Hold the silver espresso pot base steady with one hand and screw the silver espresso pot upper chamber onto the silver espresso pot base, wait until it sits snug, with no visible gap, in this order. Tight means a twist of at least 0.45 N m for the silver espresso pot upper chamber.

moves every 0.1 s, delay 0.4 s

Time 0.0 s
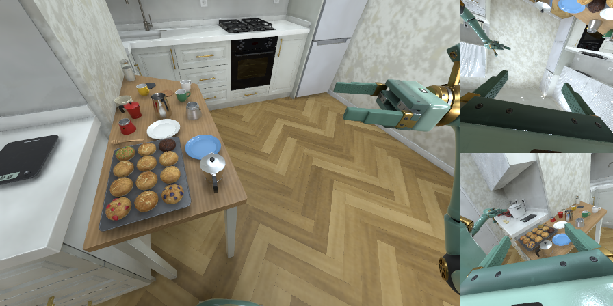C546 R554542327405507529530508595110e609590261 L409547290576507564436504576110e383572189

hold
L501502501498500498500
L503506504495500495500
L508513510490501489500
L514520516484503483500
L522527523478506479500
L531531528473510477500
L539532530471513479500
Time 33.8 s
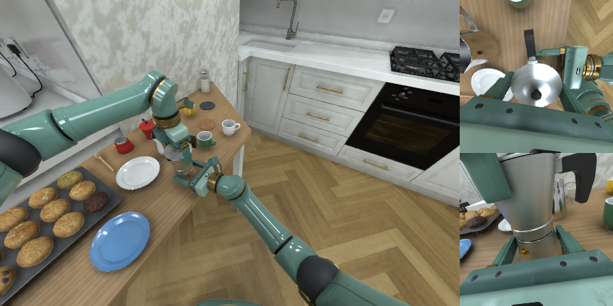C546 R457623346413514547548500588076e546607261 L457602345500600500568500427088e402553299

L499501501501554501500
L499501501501554501500
L499501501501554501500
L499501501501554500500
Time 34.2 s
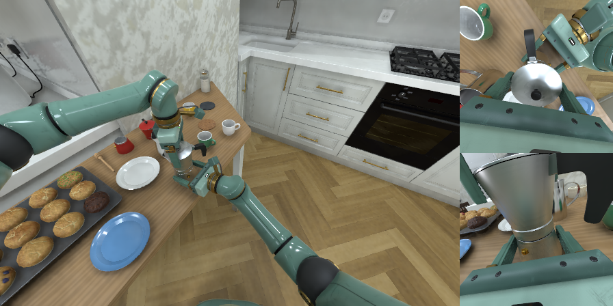C546 R457623346413514547548500588076e546607261 L457602345500600500499500400088e402548299

L499501501500554500500
L499501501500554501500
L499502501501554501500
L499502501501554501500
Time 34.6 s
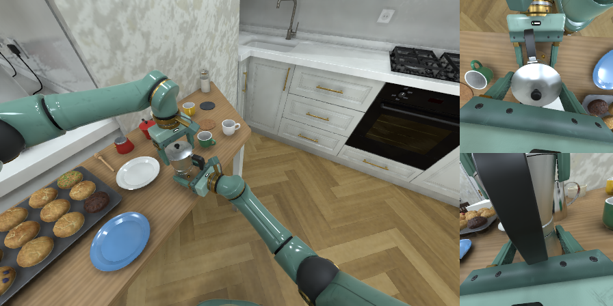C546 R457623346413514547548500588076e546607261 L457602345500600500427500432088e401543300

L499502501501554501500
L500502501501554501500
L500502501501554501500
L500502501501554501500
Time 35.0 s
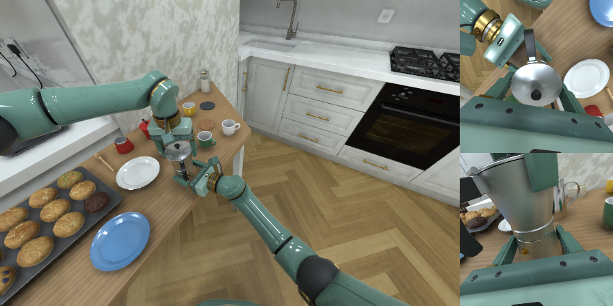C546 R457623346413514547548500588076e546607261 L457602345501600500400501505088e402539300

L500502501501554501500
L500502501501553501500
L500502501502553501500
L500502501502554501500
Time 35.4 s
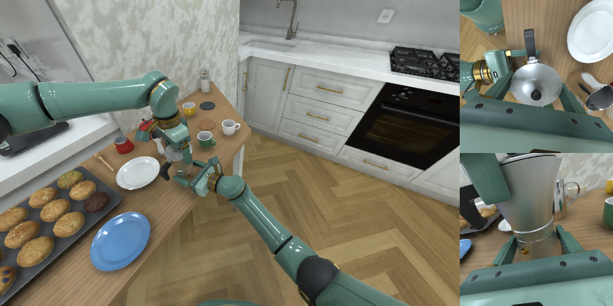C546 R457623346413514547548500588076e546607261 L458602345501600499435501576088e402536300

L500502500502555500500
L500502500502554500500
L500503500501553500500
L500503500501547499500
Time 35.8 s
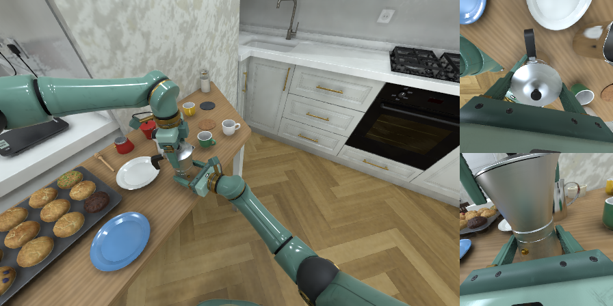C546 R457623346413514547548500588076e546607261 L458602345500600499509501600088e403533300

L500503499501540499500
L500503499501533499500
L500503500500528499500
L500503500500522499500
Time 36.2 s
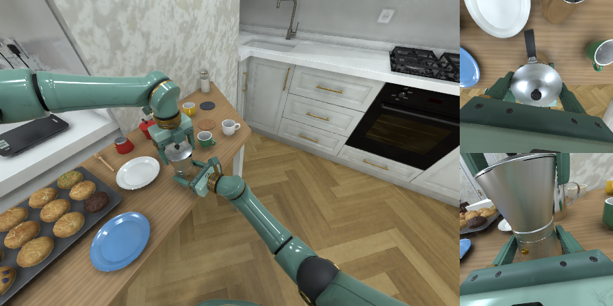C546 R457623346413514547548500588076e546607261 L457603345499600499578501562088e404530301

L500503500500518500500
L500503500500512500500
hold
hold
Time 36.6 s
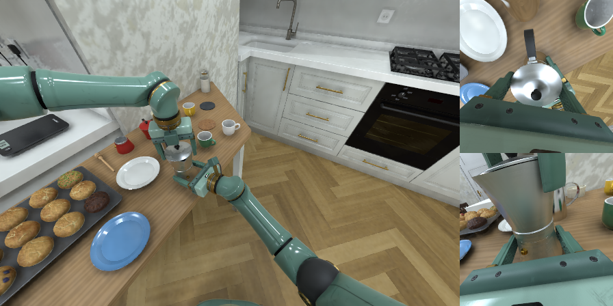C546 R457623346413513548549500587075e546608261 L457603345500600500598500519088e404528301

R500502500500497499535 L500503500500504499522
hold
L500502500
hold
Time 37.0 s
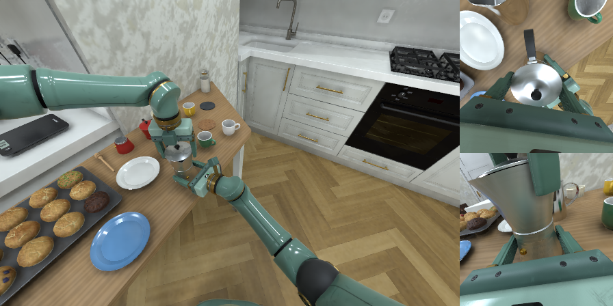C546 R457623346414513549549500587074e546608260 L457603345499600500600501507088e404528301

R501498498 L500498499
R505499497 L500494499
R510500495 L500488500
R519498489e515508486 L500478499
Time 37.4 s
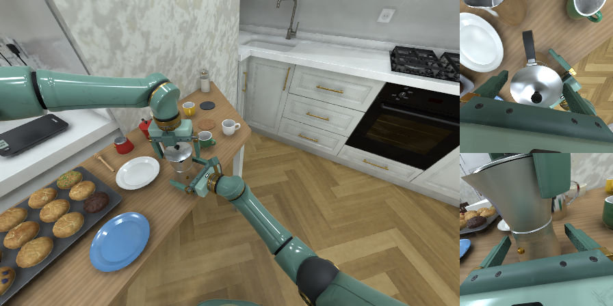C546 R457623345413514547548500588109e546607261 L457603344500600500600500504110e404528300

R528496484499500499500 L500468498502500500500
R533488480497499494500 L500461496510500499500
R535479479494499488500e536505491 L499459493518500497500
R532473481490500482500 L498463491523500496500
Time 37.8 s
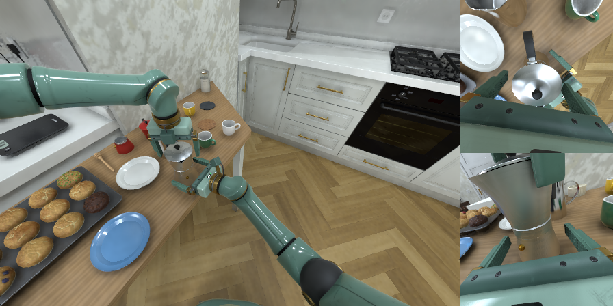C546 R459623344413514547547500588109e548608260 L457601345500600500600500503110e404527300

R526472485489500480500 L498470490526500495500
R519478491492501484500 L499475490525500495500
R512486495495500490500 L500478491522500496500
R505493497497500495500 L500483494515500498500
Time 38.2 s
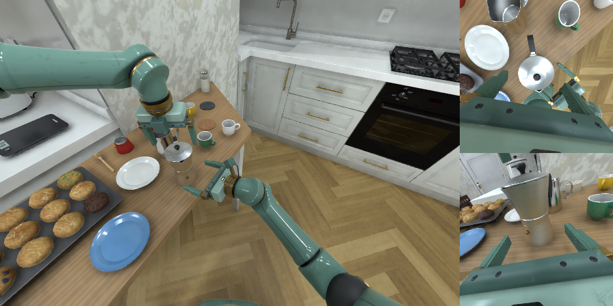C546 R472618337414525545547500588109e562612253 L457585343502599515600497503110e397519294

R501497499 L500490496509501499500
R500499500 L500496498504500499500
hold
L500499500500500500500
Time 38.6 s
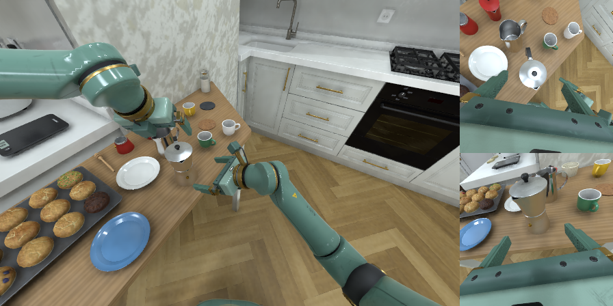C546 R482609332423548542548500588109e570609260 L457573339508587550600490501110e386517284

hold
hold
hold
hold
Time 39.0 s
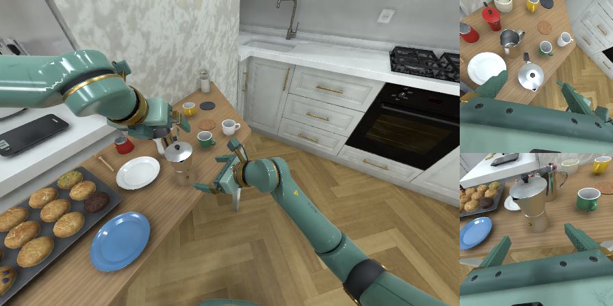C546 R482609332424550541548500588109e570608261 L457571338509582557599489500110e385517283

hold
hold
hold
hold
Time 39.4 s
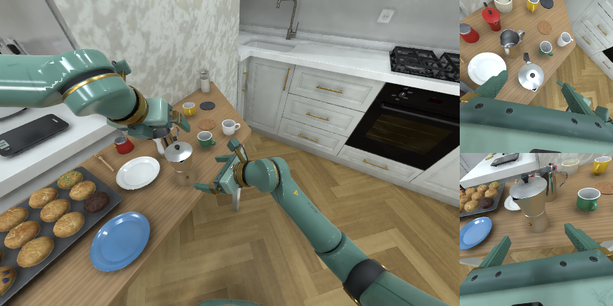C546 R482609332424550541548500588109e570608261 L457571338509582557599489500110e384517282

hold
hold
hold
hold
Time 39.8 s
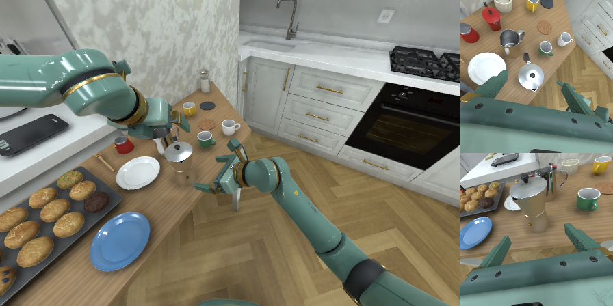C546 R482609332424550541548500588109e570608261 L457571338509582557599489500110e385517283

hold
hold
hold
hold
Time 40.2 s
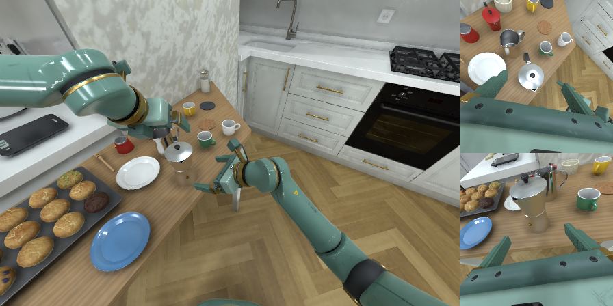C546 R482609332424550541548500588109e570608261 L457571338509582557599489500110e385517283

hold
